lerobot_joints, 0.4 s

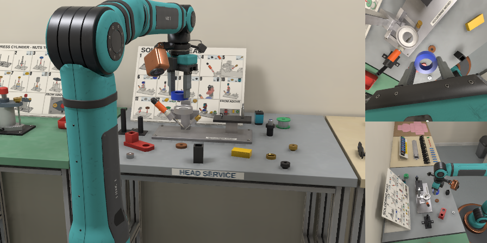R joints -13 -7 101 0 86 -154, 568 120 169, 0 -1 -100, -21 -98 1, 52. Camera -568 -568 468, 82 49 -28, 51 -86 0
{"j1.pos": -13.4, "j2.pos": -7.2, "j3.pos": 101.1, "j4.pos": -0.3, "j5.pos": 86.4, "j6.pos": -154.2, "grip.pos": 48}

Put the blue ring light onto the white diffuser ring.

{"j1.pos": -14.4, "j2.pos": -0.5, "j3.pos": 96.7, "j4.pos": -0.3, "j5.pos": 83.4, "j6.pos": -157.2, "grip.pos": 39}
